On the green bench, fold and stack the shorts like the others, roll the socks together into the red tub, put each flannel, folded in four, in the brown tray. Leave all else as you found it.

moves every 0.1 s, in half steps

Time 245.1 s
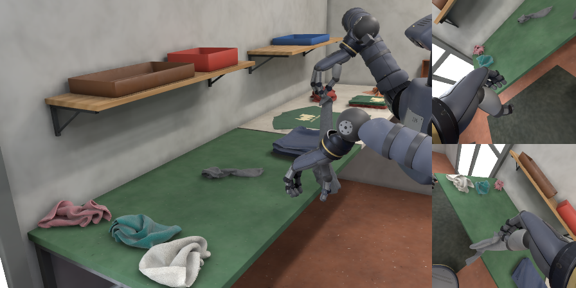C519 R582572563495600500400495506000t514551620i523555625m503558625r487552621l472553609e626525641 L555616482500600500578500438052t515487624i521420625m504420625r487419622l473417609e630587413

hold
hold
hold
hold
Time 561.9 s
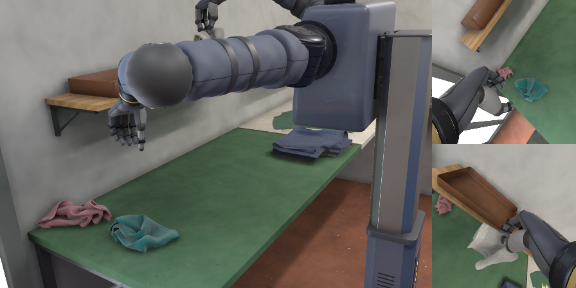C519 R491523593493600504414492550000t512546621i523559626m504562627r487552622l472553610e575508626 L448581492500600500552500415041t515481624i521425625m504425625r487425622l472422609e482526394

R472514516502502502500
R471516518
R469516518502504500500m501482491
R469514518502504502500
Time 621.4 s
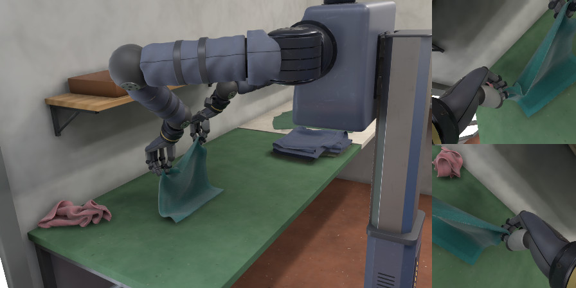C519 R480620599501600499411501545000t515552619i523558625m505557626r487551622l472553609e574559623 L454624547500600500572500431000t517454621i522440627m505441627r487450622l472448610e457533464

R466544523 L469540520e505516526
R469546522 L471540518
R471544520 L474538517
R471542518 L476538517
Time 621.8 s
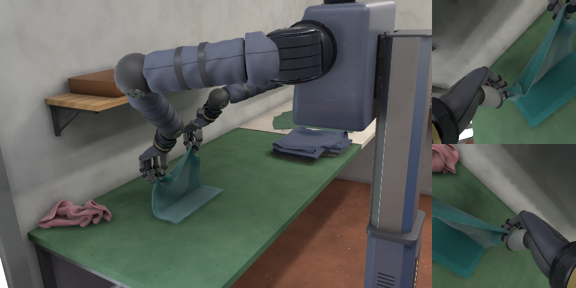C519 R473629604501600499411501545000t515552619i523558625m505557626r487551622l472553609e569562620 L448632552500600500572500431000t517454621i522440627m505441627r487450622l472448610e458538469

R471542518 L474536517
R473544519 L476536515
R474542517 L476534515e506532508
R476540517 L479534514
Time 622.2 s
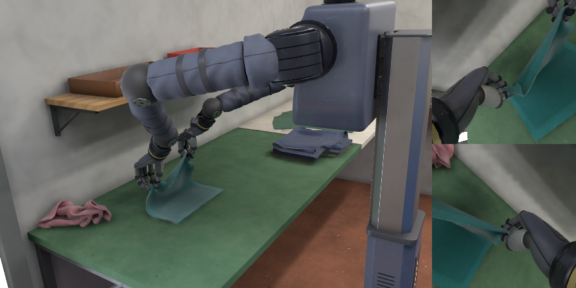C519 R467638607501600499411501545000t515552619i523558625m505557626r487551622l472553609e564566616 L443640555500600500573500431000t517454621i522440627m505440627r487450622l472448610e460545473

R478538516e477504485 L481534512
R481538512 L483534513
R483536511 L486536509
R486538509 L486534507
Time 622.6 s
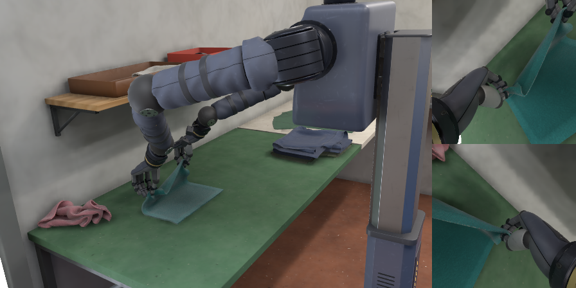C519 R463645610501600499411501545000t515552619i523558625m505557626r487551622l472553609e559569611 L439647557500600500573500431000t517454621i522440627m505440627r487450622l472448610e462551477

R488536510 L488534508
R490536508 L490538506
R492536506 L490538506
R493536505 L493536505
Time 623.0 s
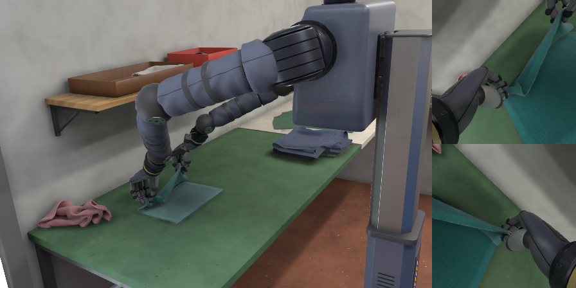C519 R461653612500600499411501545000t515552619i523558625m505557626r487551622l472553609e555572607 L437654559500600500573500431000t517454621i522440627m505440627r487450622l472448610e465557480

R495524503 L495524503
hold
hold
hold
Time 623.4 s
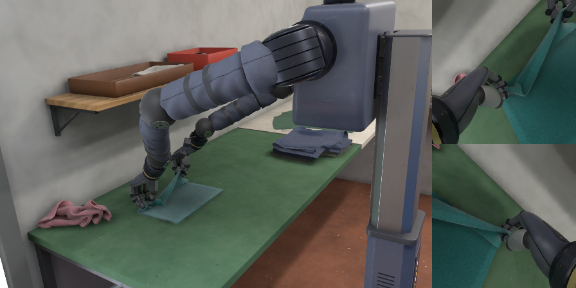C519 R460656612500600499411501545000t515552619i523558625m505557626r487551622l472553609e554573605 L436657559500600500573500431000t517454621i522440627m505440627r487450622l472448610e466559481

R500502500
hold
Rt505525484i497478490m500487494 Lt504469481i497527487l500499500
R498502500502498500500t502512494i497485494m500492496r500503500l500503500 L498502500498498500500t501483492i498519492m499511495r500497500l500496500
R498500502t501490503i499498499m500500499r500508500l500507500 L496500499t499504501i499505497m499502498r500492500l500492500
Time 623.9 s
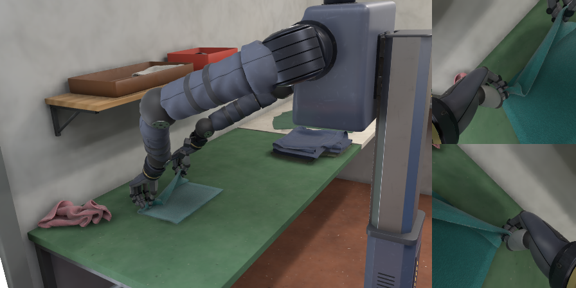C519 R460656612500600500410500544000t514551619i521558625m503557626r487553622l472555609e554573605 L436657559500600500573500432000t517454621i522440627m504440627r487449622l472446609e466559482

Rt501482505i500502500m501504500r500508500 Lt498513503i499499498m499499498r500489500l500490500
R499500504t501476505i499505500m501507500r500509500l500509500 L496500499t498517503i499497498m500497498r500489500l500490500
Rt501477504i499505500m500507500r500507500l500507500 L498498500t498516502i499495499m500495499l500493500
R498500502t500488501i500506500m500506500r500506500l500507500 L498498502i500494500m500494500r500494500l500493500
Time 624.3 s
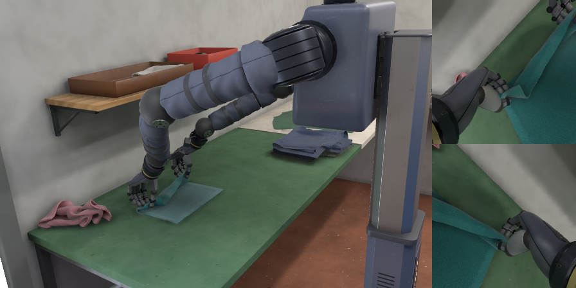C519 R460655613500600500410500544022t515527625i521564626m504564625r487563622l472565609e554573605 L435656559500600499573500432020t515472624i521437624m504437625r487437622l472435610e466558482

R498500502t500496500i500504500m500504500r500505500l500506500 L498498502t500504501i500495501r500495500
Rt500498500i500505500m500505500r500506500l500507500 Lt500504500i500494501m500494501r500494500l500493500
R500502502 L498500500
R499500504t500495500i500506500m500506500r500506500l500506500 L496500499t500505499i500494500m500494500r500494500l500494500
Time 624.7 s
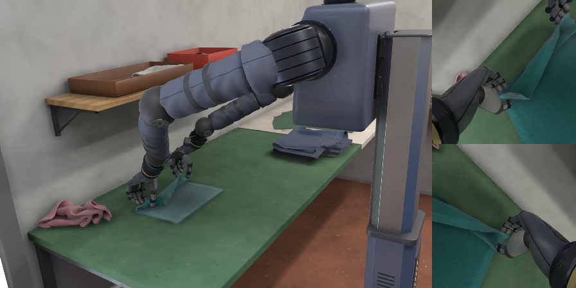C519 R459655613500600500410500544030t515524625i521569626m504570625r487570622l472572609e554573605 L435656559500600499573500432031t514476624i521430625m504431625r487430622l472428610e466558482

L496498499
R498502502t500495500i500506500m500505500r500506500l500505500 Lt501505500i500494500m500494500r500494500l500495500
R498502502t500496500m500504500l500504500 L498500500t501504500l500496500
hold
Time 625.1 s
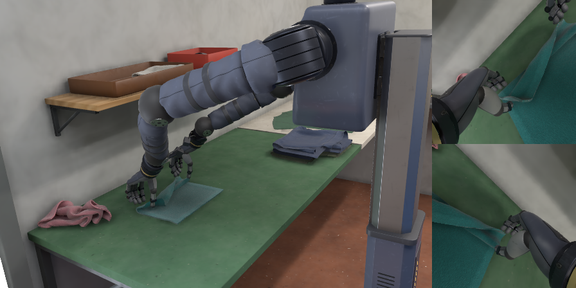C519 R459655614500600500410500544041t515519625i521575626m504575625r487576622l472578609e554573605 L434655559500600500573500432042t515481624i521424625m504425625r487424622l472422610e466558481

hold
hold
L500502502
hold
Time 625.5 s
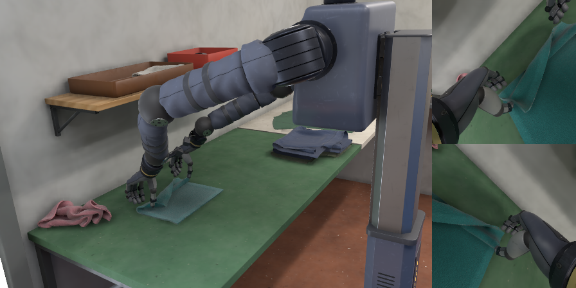C519 R459655614500600500410500544043t515518625i521576626m504576625r487576622l472578609e554573605 L434655559500600500573500432043t515482624i521424625m504424625r487424622l472422610e466557481

L500502500
R500500500 L500500498
R502480502 L497480495e487470495
R503458507 L495458495500502500500
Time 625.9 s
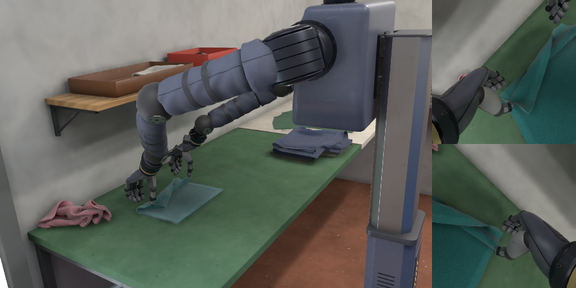C519 R459651614500600500410500544043t515518625i521576626m504576625r487576622l472578609e554572606 L434652559500600500573500432043t515482624i521424625m504424625r487424622l472422610e465556481

R505450507 L494448492
R507456504500502500500e515470532 L498452491
R508462500 L502462492
R512474492t500501500i500499500m500499500r500499500l500499500 L508472494502498500500t500499500i500501500r500501500l500501500
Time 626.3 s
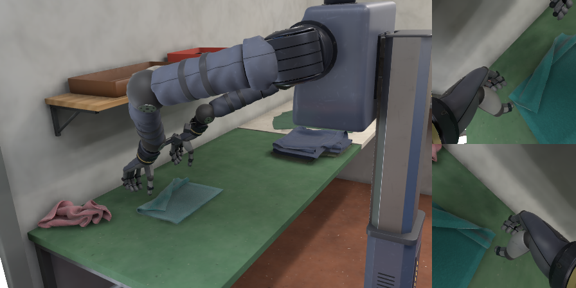C519 R461643615500600501411499545043t515518625i521576626m504576625r487576622l472578609e558567612 L433643557500600500573500431043t515482624i521424625m504424625r487424622l472422610e461548477

R528482477 L524480485502494500500m500501500
R550486462500502500500t500502500r500498500l500498500 L541486474500494500500r500502500e489480469
R565490449t500501500i500499500m500499500 L555490465498494500500t500495500i500502500m500502500e489482467
R569492446 L560494462500494500500t500499500l500501500e491490467
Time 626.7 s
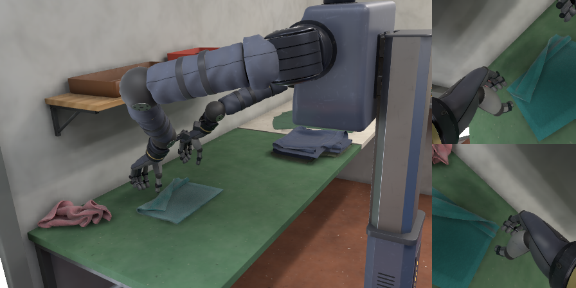C519 R472639606499600501411499546040t515519625i521575626m504575625r487575622l472577609e566566617 L443639551499600500576500435039t515479624i521426625m504425625r487425622l472423610e459545470

R567502449498502500500i500499500m500499500 L557500466500494500500t500496500i500503500m500502500
R557508457 L552506469t500501500i500501500m500501500
R551516462498502498500t500501500m500499500 L547514472500496498500
R549518464500504498500i500499500 L543520475l500501500
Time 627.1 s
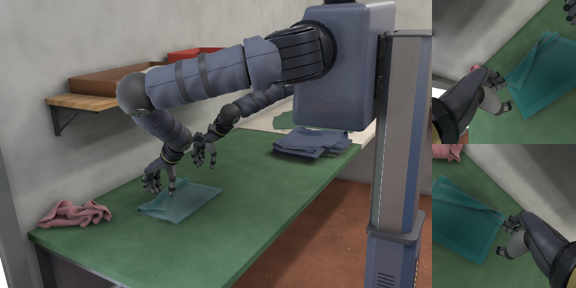C519 R484640597499600500412499547039t515520625i521574626m504574625r487574622l472576609e575569619 L454640545500600501578501438037t515479624i521427625m504427625r487426622l472423610e459547464

R544520467m500499500 L540522476498498500500e500508490
R542524468500502500500e520506502 L538524478498498500500e501508494
R539526472 L537526480500498500500e502512492
R534526475498502500500 L533526483500498500500
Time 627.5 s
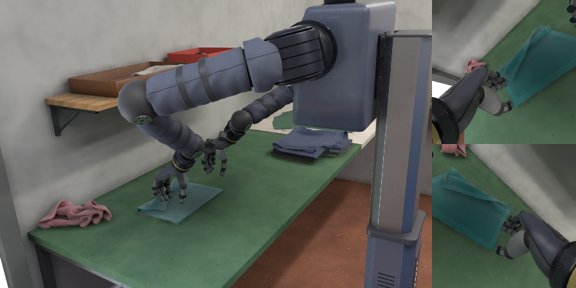C519 R493645590499600500413499549038t515520625i521573626m504573625r487574622l472576609e580572619 L462645540500600500579500439038t515480624i521427625m504427625r487426622l472424610e459551462

R522518484 L519518488
hold
L500504498
hold
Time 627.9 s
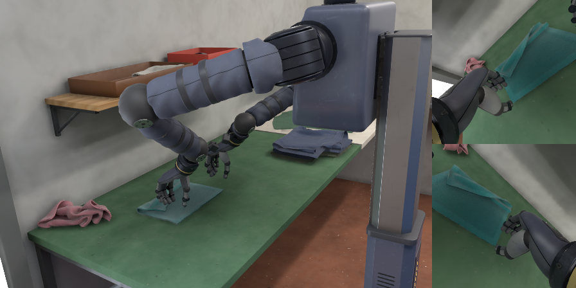C519 R495646589500600500413500549038t515520625i521573626m504573625r487574622l472576609e582573618 L463646539500600500579500439038t515480624i521427625m504427625r487426622l472424610e460553462

hold
hold
R500518500503500503500 L502518498502500502500
R500536498505500507500 L504534499505500505500
R503544497505500507500 L504542499506500508500
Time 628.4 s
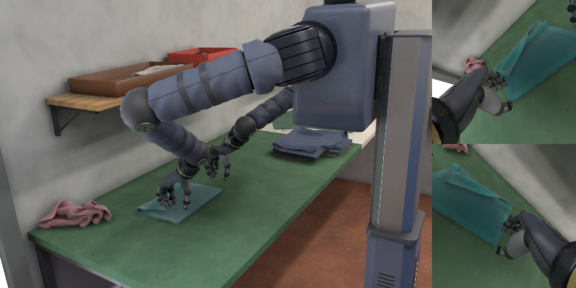C519 R495649589497600502413497549038t515520625i521573626m504573625r487574622l472576609e582575617 L464649539498600501579502439038t515480624i521427625m504427625r487426622l472424610e461556462

R500540498505500507500 L502540498506498508500
R500540498504498509500 L504540499506500508500e512528503
R502540500504500509500 L504538499506500508500e509522504
R502526500503500505500 L502526498e506512501
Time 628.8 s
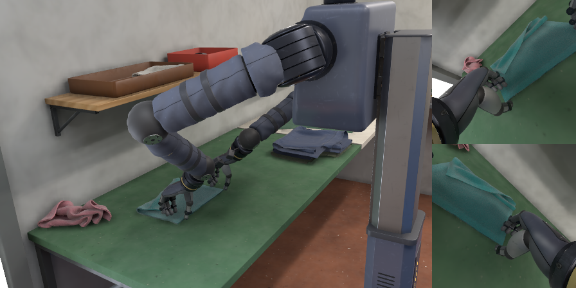C519 R495658589492600505413490549038t515520625i521573626m504573625r487574622l472576609e583580614 L464657539492600506579510439038t515480624i521427625m504427625r487426622l472424610e463563462

hold
hold
hold
R500504500
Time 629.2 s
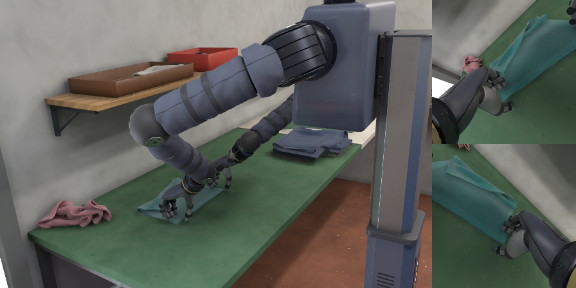C519 R495659589491599505413490549038t515520625i521573626m504573625r487574622l472576609e583581613 L464659539492599506579510440038t515480624i521427625m504427625r487426622l472424610e464564462

R500508500 L500506500
R500512500 L500512500
R500512500 L502514500
R500510500 L502512500
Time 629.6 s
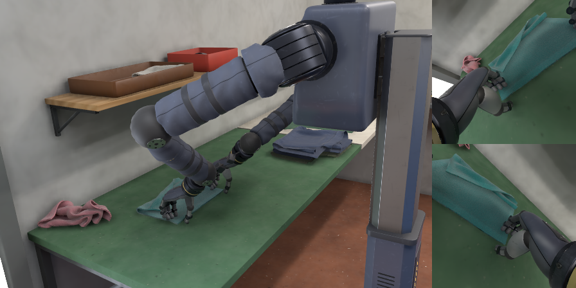C519 R495660589491599505413490549038t515520624i521573626m504573625r487574622l472576609e583581613 L464660539492599506579510440037t515479624i521427625m504427625r487426622l472424610e464565463

L500512500
hold
L498510500t500501501
Ri500499500r500496500l501496500 L498508502t501498501i500502500m500503500r500503500l501503500
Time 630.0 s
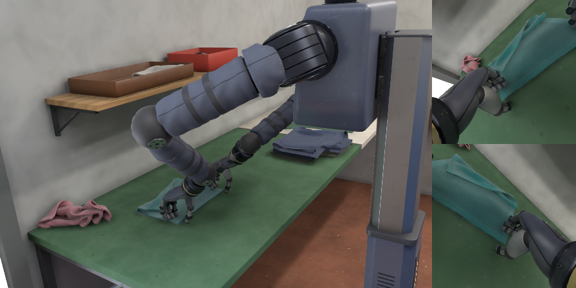C519 R495660589491599505413490549037t515521624i521573626m504573625r487574622l472576609e583581613 L465660539492599506579510439037t514479624i521427625m504427625r487426622l472424610e465565463

R497510503t501507499i500496499m500498499r500493500l501493500 L496508501t501494500i500504500m500502500r500507500l501506500
Rt501516497i500491498m500496499 L495508503t502483497i500510498m500505499l500506500
R495508505t503530491i500485496m500492498l500496500 L493508505t503470491i500516496m500508498r500506500l500505500
R493506505t503531489i500484496m500491498r500498500l500498500 L493508505t503469488i500517495m501510497r500504500l500505500
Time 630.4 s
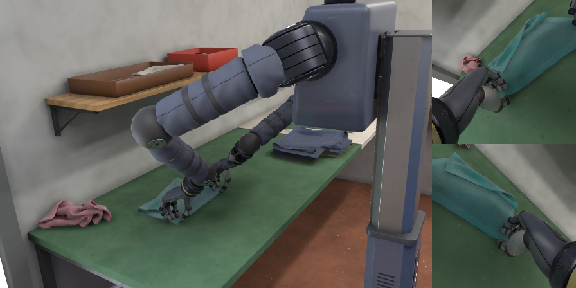C519 R494661589491599505413490549009t516541620i521562623m504568624r487568622l473569609e583581612 L464661539492599506579510440007t516458620i521440623m504434624r487433622l472431610e465565463

R493502505t504529486i500483495m500489497r500496500l500496500 L495504503t502479491i500513496m501509497r500505500l500505500
R496504501t503522488i499484494m500489497r500495500l500495500 L498504502i499510497m500507498r500505500l500506500
R496506501t503519490i499483494r500494500l500494500 L497506503t501494499i499508498m500506500r500505500l500505500
R495506503t502516492i499481494m500494499r500495500l500495500 L495508505t501498501i499507499m500503501r500504500l500504500
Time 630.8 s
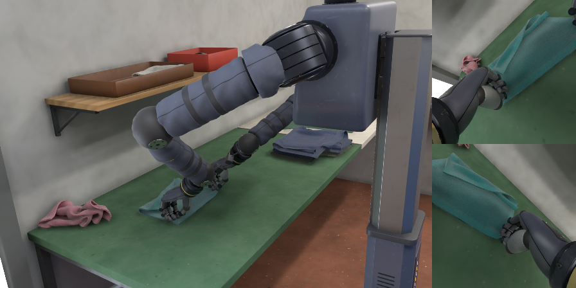C519 R493661590491599505413489549000t517550617i521561624m504559622r487562622l473564609e582582612 L463661540492599506579510440000t516449616i520443623m504442622r487439622l472438610e465565463

R495506505t502515493r500496500l500496500 L493508505t499517508i501493502m500494503r500501500l500501500
R495508505t503517491i499481493m500494499r500496500l500496500 L495510503t500507505i500500501m500497502r500503500l500502500
R495510503t503516492m501493499r500496500l500496500 L493510503t500514506i501498502m500498503r500500499l500500499
R493508503t503518490i498482493m501493498r500496500l500496500 L493510503t501501501i500500501m500499501r500502500l500502500
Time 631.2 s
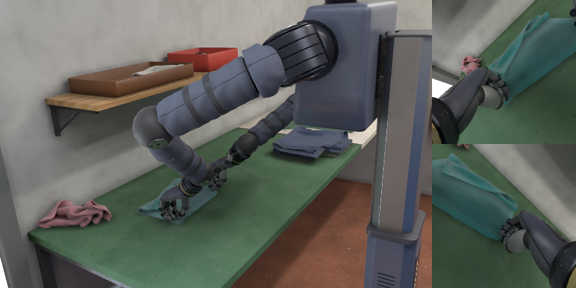C519 R492661590491599505413489549000t516551618i521556623m504556623r487557622l473559609e582582612 L462661540492599507579511440000t515457621i521444624m504442624r487441621l472439609e465565464

R493508505t503519490i499482493m501493498r500497500l500497500 L493510505t502485494i500508497m500504499r500503500l500503500
R492508506t504519489i499483493m500492497r500497500l500497500 L493510505t504471484i499515493m500507497
R494510507t505522486i499481491m500491496 L493508505t505468481i499517492m500508497
R495510505t505523485i498481491m500490496r500498500l500498500 L493508503t506471481m500507497r500502500l500502500
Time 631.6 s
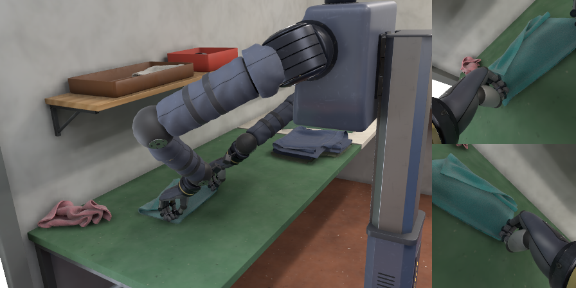C519 R491661591490599505413489549000t515552618i521554624m504555623r487553622l472555609e581582612 L461661541492599507579511439000t514449619i520445624m504445622r487445622l472442609e465565464

R497508503t506524485i499480490 Li499519491
Lm501507497r500502500l500502500
Ri497480491r500499500l500499500 L496510501t507474483m501508497
R498504502 L500504502t501510506i498499502m500500503r500505500l500506500
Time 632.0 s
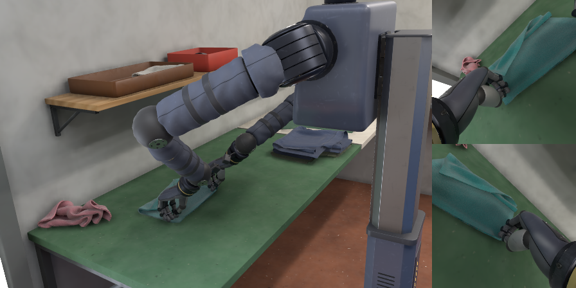C519 R491661591491599505413489549000t514552618i522553624m503555623r487552622l472554609e581582612 L461661541491599507579511440000t515447618i523447623m504446623r487447622l472445609e465565464

Rt506524484m502490496 Lt500509507r500505500
Rt506525484i497480490m502489496r500499499l500499500 Li498500502m500501502r500506500l500506500
Lt501502503i499504501m500504501
Rr500499500l500499500 Lt501501501i500506499m500504500
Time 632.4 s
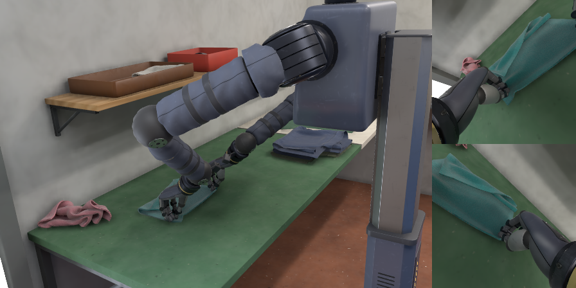C519 R491660591491599505413489549000t515552618i522553624m505555624r487551621l472553609e581581612 L461660542491599507579511439000t514452624i521445626m504447625r487452622l472451610e465565464

Rt506526483i497479489m500488495r500499500l500499500 Li500508498m500505500
L498510498t501499500
Lt503481493i498514495m501506497
R500504502t506525483 Lt504475489i497516493m501507496
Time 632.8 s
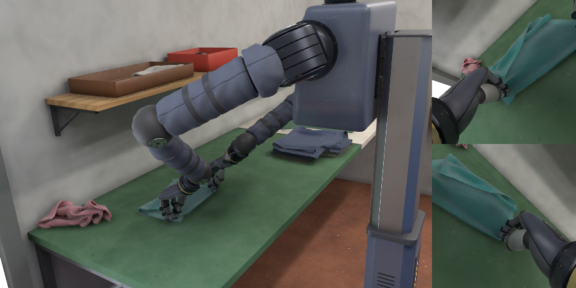C519 R491660591491599505413489549000t514552619i522553624m504555625r487550621l472552609e581581612 L461660542491599507579511439000t514452624i522447626m504448626r487453622l472451610e465565464

R498498502499500496500t504516491i498485493m501492496r500501500l500502500 L498504498497500495500t503485493i498511495m500504496r500497500l500497500
R495492503497500493500t502496502i499498499m500500499r500507500l500506500 L496496499495500493500t502500499i499505498m500502499r500495500l500496500
R495488503497500495500t501483506i499506501m500504501r500509500l499508500 L494490501t502516501i501495499m500493500r500488500l500487500
R497486503t500480506m500505501r500509500l499508500 L495486503498500498500t502511501i499500499m501499499r500495500l500495500
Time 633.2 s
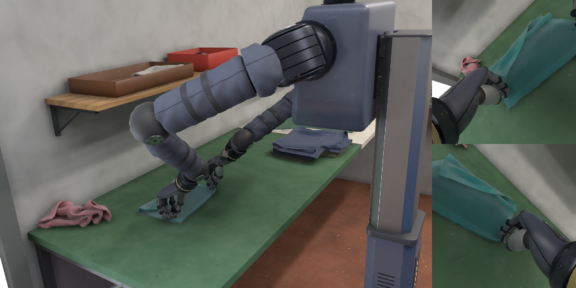C519 R490658592494600504413493549000t515546621i522557625m504558625r487557621l472559609e580580613 L460658542495600505579507439000t513455623i521445626m504445626r487446622l472444610e464563464

R497484503t500475505i499506500m500508500r500507500l500507500 L497484503t502517501i500490500m500491500r500492499l500491500
R498486502t500487502i499504500m500504500 L497484503t501506501i500497500m500498500r500497500l501497500
R496490501t500494500i499506500m500505500r500505500l501506500 L498490502t500510500i500491500m500491500r500490500l500493500
R496494501i499505500r500504500 L496494501t500504501i500497500m500497500r500495500
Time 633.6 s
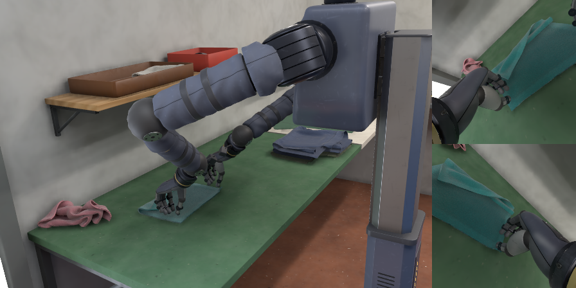C519 R489655592494600504413493549020t515528625i521563625m504564625r487564621l472566609e580578614 L460655542495600504579507439014t515468624i521438626m504438625r487438622l472437610e463561464

R496498501t500498499i500506500m500505500r500505500l500506500 L495498503t500508500i500493500m500492500r500492500l500492500
R495500503r500504500l500504500 Lt500503500i500497500m500497500r500497500l500495500
Rt500495500i500505500m500505500r500505500l500505500 L497502503t500507500i500494500m500493500r500493500l500493500
R498502502i500504500m500504500r500504500l500504500 Lt500503500i500497500m500498500r500497500l500497500
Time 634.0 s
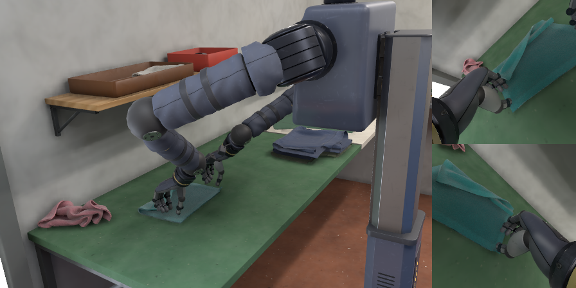C519 R489655593494600504413493549029t515525624i521569625m504569625r487570621l472572609e579578614 L459655543495600504579507439027t515474625i521432626m504432625r487431621l472430610e463560464

R496502501t500495500i500505500m500505500r500505500l500505500 L496502501t500507500i500494500m500494500r500494500l500494500
R495502503 L496502501
hold
hold
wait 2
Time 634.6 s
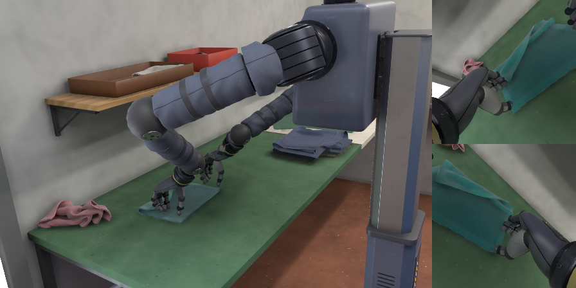C519 R488655593494600503413493549037t515521624i521573625m504573625r487574621l472576609e579578614 L458655543495600504579507439037t515480624i521427626m504427625r487427621l472425610e463560464

hold
L500504500
L502504500
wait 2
R500504500 L502504500
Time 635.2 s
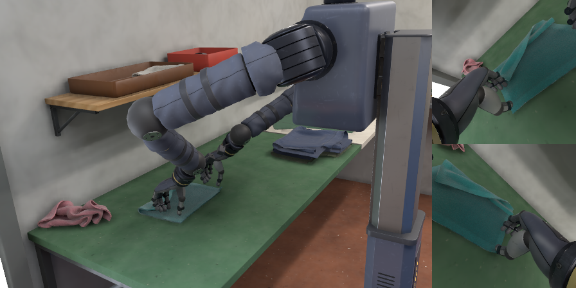C519 R488655593494600504413493549037t515521624i521573625m504573625r487574621l472576609e579578614 L458655543495600504579507439037t515480624i521427626m504427625r487427621l472425610e463560464

R498510502 L503510503
R497518505498502498500 L505516505498500498500e501498515
R496520507 L507518506
R494520509498500498500 L507518506497498497500
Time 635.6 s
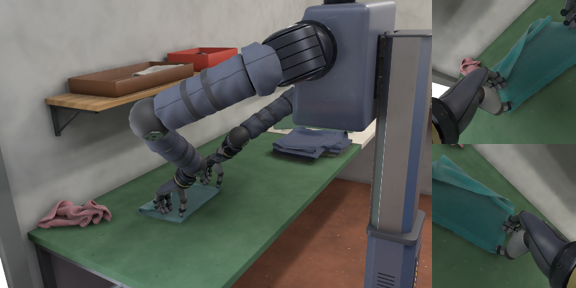C519 R487658594495600503413494550037t515521624i521573625m504573625r487574621l472576609e578579613 L460658544496600503579505439037t515480624i521427626m504427625r487427621l472425610e463561466

R497514505498500498500 L505514503
L503506503500500500500
hold
hold
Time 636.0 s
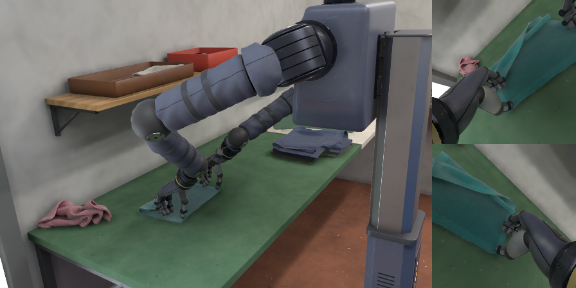C519 R487659595496600502413496550037t515521624i521573625m504573625r487574621l472576609e577579613 L460659544497600503580504440037t515480624i521427626m504427625r487427621l472425610e464562467

hold
R500506500 L500506500
R500510500 L500512500
R500512500 L500516500
R500514500 L498516500
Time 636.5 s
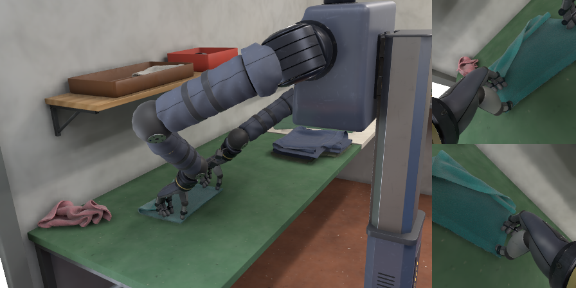C519 R487660595496600502413495550037t515521624i521573625m504573625r487574621l472576609e577580612 L460660545497600503580504440037t514480624i521427626m504427625r487427621l472425610e465563468

L500516498
Rt500499501 L500514498
L498512500t501500500
Rt500500501m500499500l500499500 Lt502499501i500502500m500501500r500501500
